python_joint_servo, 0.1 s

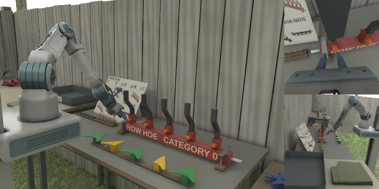R joints -45 60 -43 131 -18 -44 59, 559 29 117, 67 -4 -74, -11 -99 -5, 32. Torso joints 610. Base. Camera -414 -930 552, 75 63 -22, 65 -76 2
arm.servo_j([-0.793, 1.048, -0.750, 2.293, -0.319, -0.763, 1.022])
arm.gripper.move(0.032)
torso.move(0.610)
base.move(0.000, 0.000, 0.000)

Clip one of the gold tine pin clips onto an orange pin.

arm.servo_j([-0.809, 0.974, -0.703, 2.242, -0.314, -0.552, 1.144])
